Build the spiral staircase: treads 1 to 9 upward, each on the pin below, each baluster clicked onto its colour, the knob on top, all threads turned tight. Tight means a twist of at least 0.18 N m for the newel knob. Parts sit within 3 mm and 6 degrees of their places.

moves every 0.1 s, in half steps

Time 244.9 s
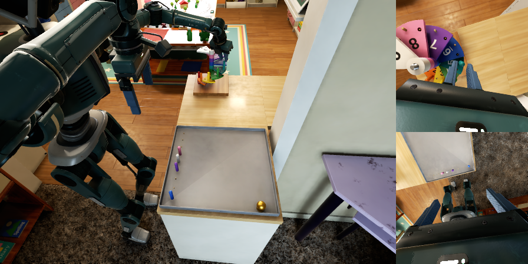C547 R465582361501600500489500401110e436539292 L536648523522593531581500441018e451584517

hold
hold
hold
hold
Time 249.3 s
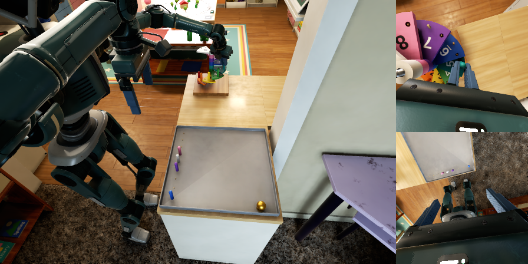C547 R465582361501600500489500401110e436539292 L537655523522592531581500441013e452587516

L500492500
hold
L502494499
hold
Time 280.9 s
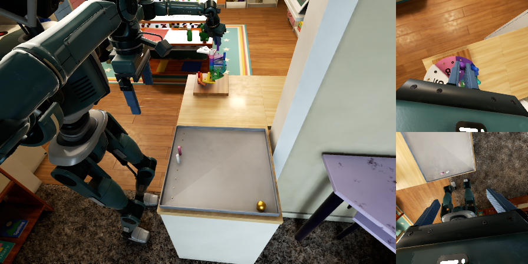C547 R465582361501600500489500401110e436539292 L529636545522593531581500441013e442580523

L506518508
L507526510
L506526508
L504522505
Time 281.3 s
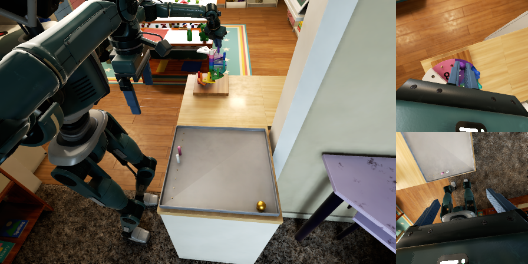C547 R465582361501600500489500401110e436539292 L531640547522593530581500441013e444581522

L501518502
L500514500
L500510500
hold
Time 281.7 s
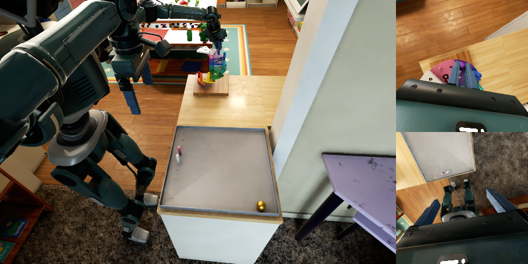C547 R465582361501600500489500401110e436539292 L531643547523592531581500441013e444582521

hold
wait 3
L500506500498500501510
hold
L501502502500500500500
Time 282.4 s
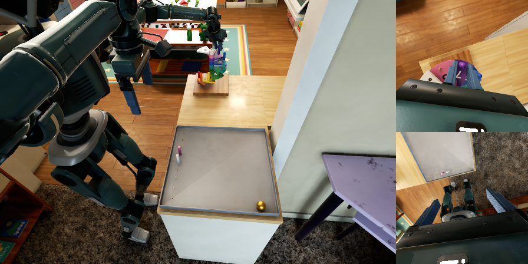C547 R465582361501600500489500401110e436539292 L531644547522593530581500441023e444582521

hold
hold
hold
hold
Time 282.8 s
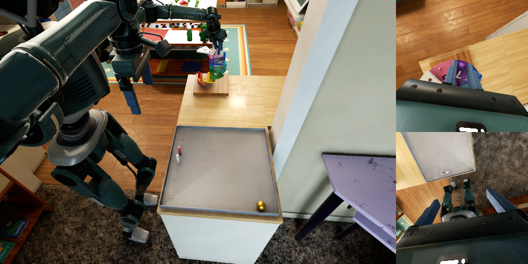C547 R465582361501600500489500401110e436539292 L531644547523593530581500441023e444582521

hold
hold
L499492498
L499484498
L499474498
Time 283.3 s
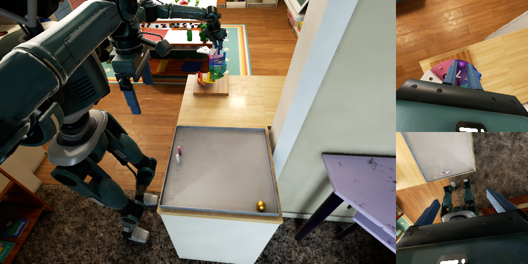C547 R465582361501600500489500401110e436539292 L531642547522593530581500441023e444582522

L499468498
L499472498
L499482498
L499492498
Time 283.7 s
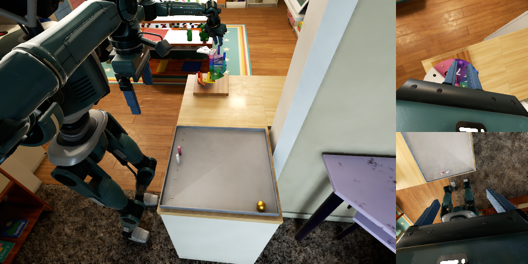C547 R465582361501600500489500401110e436539292 L530636547523593530581500441023e443580522

hold
hold
L500500500500500500478
hold
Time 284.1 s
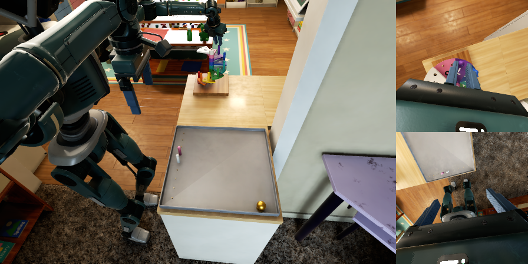C547 R465582361501600500489500401110e436539292 L530636547523593530581500441014e443580522

hold
hold
hold
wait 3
L500506500
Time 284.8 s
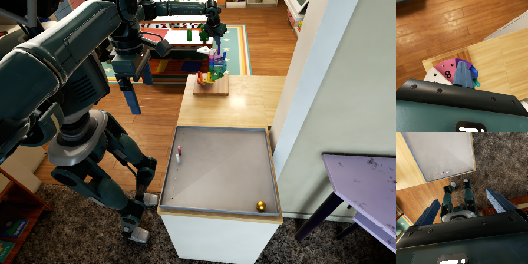C547 R465582361501600500489500401110e436539292 L530636547523593530581500441000e443580522

L500512500
L500516500
L500518500
L500518500
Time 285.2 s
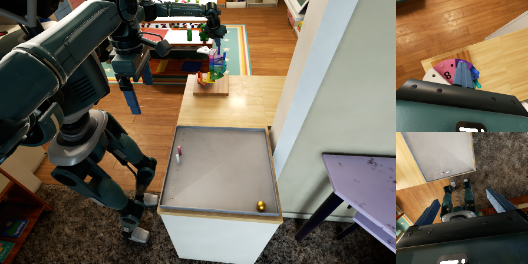C547 R465582361501600500489500401110e436539292 L530638547523592531581499441000e443581522

L499524498
L498528501500500503500
L498530501
L498532501
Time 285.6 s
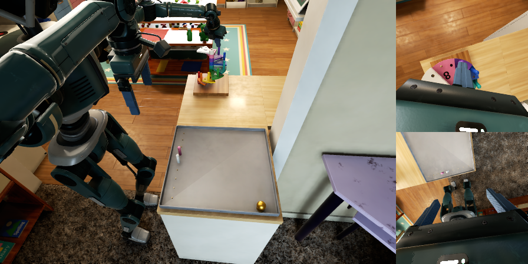C547 R465582360501600500489500401110e436539292 L530639546524592531581499442000e443581522

hold
hold
L498516501
L498502501
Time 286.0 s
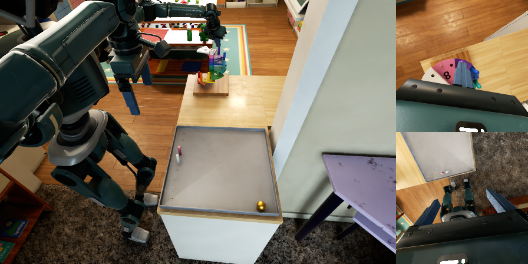C547 R465582360501600500489500401110e436539292 L530639546523592532581500441000e443581522

L500490503
L498482501498500501522
L500484500
L500492500
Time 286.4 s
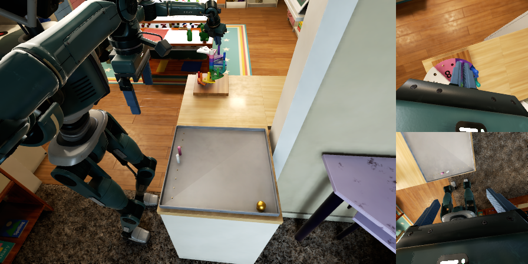C547 R465582361501600500489500401110e436539292 L530636547522592531581500441011e443580522

hold
hold
hold
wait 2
L500508500
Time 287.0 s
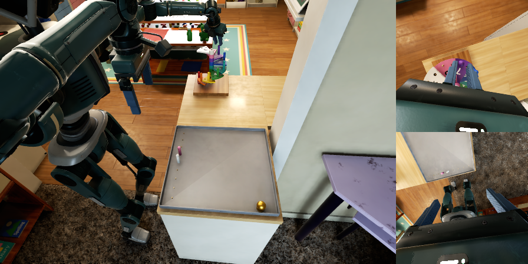C547 R465582361501600500489500401110e436539292 L530636547522593531581500441022e443580522

L501518502
L501528502
L501532502
L501528502
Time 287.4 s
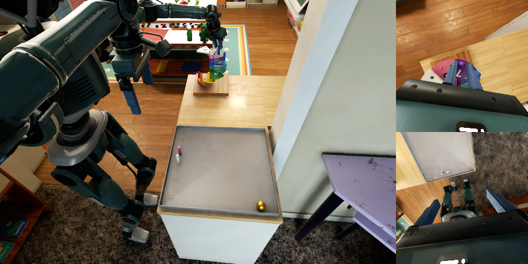C547 R465582361501600500489500401110e436539292 L531642547522593531581500441022e444582522

L501518502
hold
hold
L500500500500500500478
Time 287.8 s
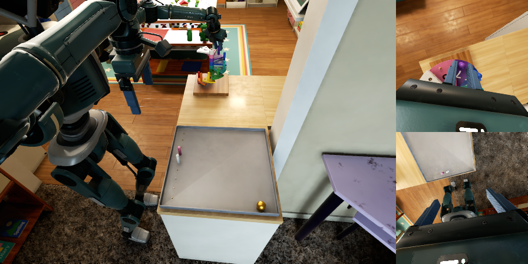C547 R465582361501600500489500401110e436539292 L531644547522593531581500441022e444582521

hold
hold
hold
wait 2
L500498500
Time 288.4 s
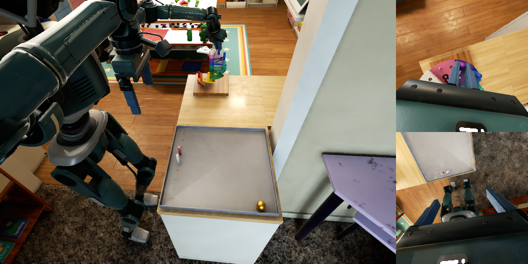C547 R465582361501600500489500401110e436539292 L531644547522593531581500442012e444582521

L500496500
L500494500
hold
hold
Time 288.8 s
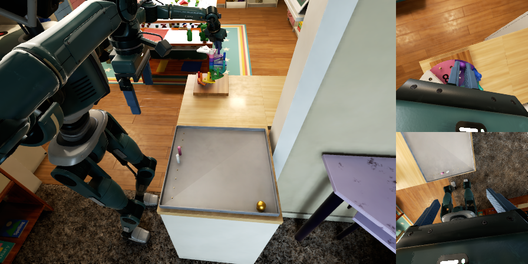C547 R465582361501600500489500401110e436539292 L531643547522592531581500441012e444582521

L500498500
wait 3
L498504501
L498508501
hold
